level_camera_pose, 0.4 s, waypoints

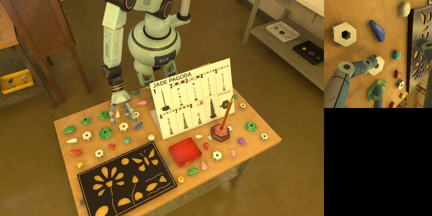R -195 980 684, 23 79 -57, -31 -49 -81, 85, tips 0 -10 147, 66 39 147, -56 33 147. Base. Camera 1029, -1 79 61, 100 2 0
R451745421523579443469451419085t500500500i500500500m500500500 B500500500

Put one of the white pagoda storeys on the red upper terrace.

R453752416523579443468451419085i501500500m499500500
